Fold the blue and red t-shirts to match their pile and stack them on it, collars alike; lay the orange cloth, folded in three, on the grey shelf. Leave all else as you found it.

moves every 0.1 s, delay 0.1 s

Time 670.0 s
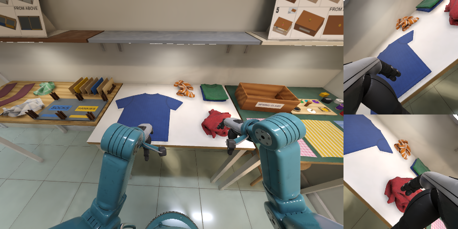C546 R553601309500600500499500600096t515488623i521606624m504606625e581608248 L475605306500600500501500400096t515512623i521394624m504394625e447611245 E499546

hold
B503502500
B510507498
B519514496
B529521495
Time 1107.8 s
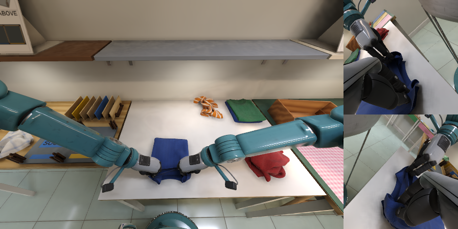C546 R515628284500600500400500508000t509546621i518553624m504556626e605551283 L479629283500600500400500491000t514459625i522452625m507451625e400534289 E499546

L499502497
hold
hold
R500500500
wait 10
Rm501488494
hold
hold
hold
hold
Le496504498
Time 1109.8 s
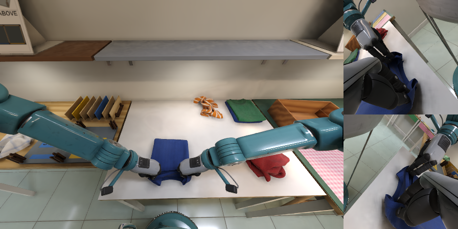C546 R516629283500600500400500508000t509546621i518553624m504556626e606552283 L479629283500600500400500491000t514459625i522452625m507451625e400535288 E499546

Le491510495
Le489515493
Le487518491
L500501500e486520490
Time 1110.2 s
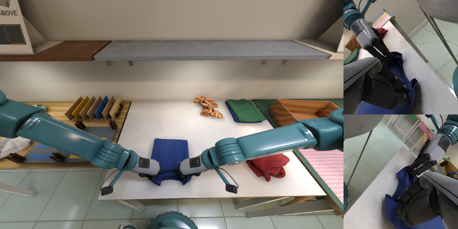C546 R516629283500600500400500508000t509546621i518553624m504556626e606552283 L479629283500600500400500491000t514459625i522452625m507451625e395540286 E499546

Le487523488
L500500500e487524487
Le488524486
Le489526485
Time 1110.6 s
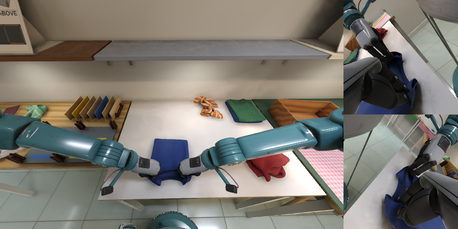C546 R516629283500600500400500508000t509546621i518553624m504556626e606552283 L479629283500600500400500491000t514459625i522452625m507451625e390550280 E499546

Le490526484
Le492527483
Le494527483
Le495526483
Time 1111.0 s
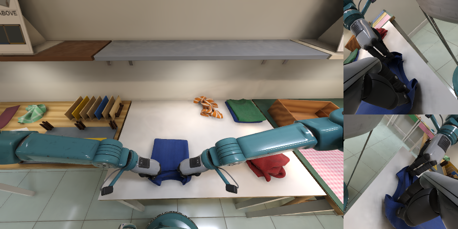C546 R516629283500600500400500508000t509546621i518553624m504556626e606552283 L479629283500600500400500491000t514459625i522452625m507451625e386561274 E499546

Le497526483
Le499525483
R501500499500498500500 L499500500500502500500
R502501499500495501500 L498500500500505499500e499504495
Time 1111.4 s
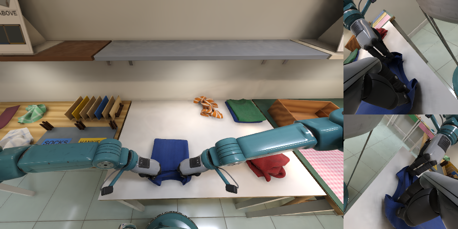C546 R516629283500600500400500508000t509546621i518553624m504556626e606551283 L479629283500600500400500491000t514459625i522452625m507451625e385570268 E499546

R503501499500492502500 L497501500500508498500
R503501498500490502500 L496502498500510498500
R503501498500489502500 L497501498501511498500
R503501499499488502500e493486507 L497501499500511498500
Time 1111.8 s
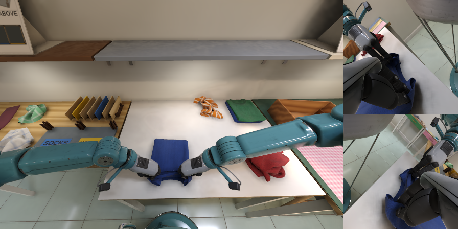C546 R517629282497600500400497495000t509546621i518553624m504556626e604546285 L477630282503600500400503504000t514459624i522452625m507451625e384569267 E499546

R503502499499489502500 L497502499499512498500
R503502498500489502500e498500501 L497502499500512498500
R502502499500488502500e503508497 L498502498500512498500
R502503498499488502500 L498502498499511498500
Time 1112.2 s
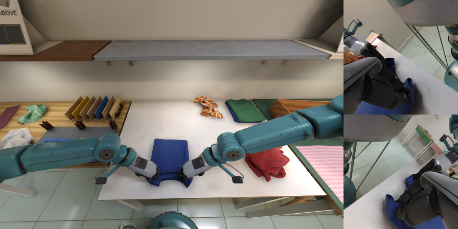C546 R518630281495600499403494478000t509546621i518553624m504557626e603545286 L476630282506600499402506521000t514459624i522452625m507451625e385568268 E499546

R502503498499488502500t509521490 L498503498499511498500
R502503498499488503500 L498503499499511498500
R502503499499490502500 L498503499499510498500
R501502499500493501500 L499502499499507498500
